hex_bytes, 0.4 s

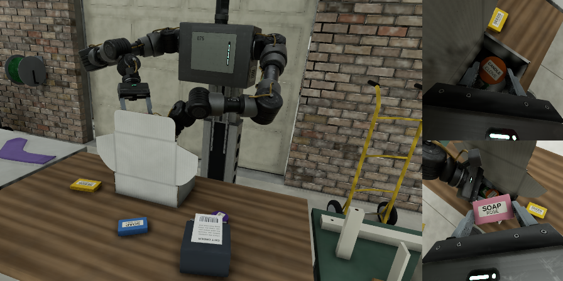R -255 263 944, 30 77 -56, -88 0 -47, 81. L -202 400 865, -59 80 -4, -8 0 100, 56. Base. Camera 531, 2 35 94, 100 -7 0

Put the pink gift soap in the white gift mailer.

8008008008008008004CD8957DB8C07D8806832870800800800
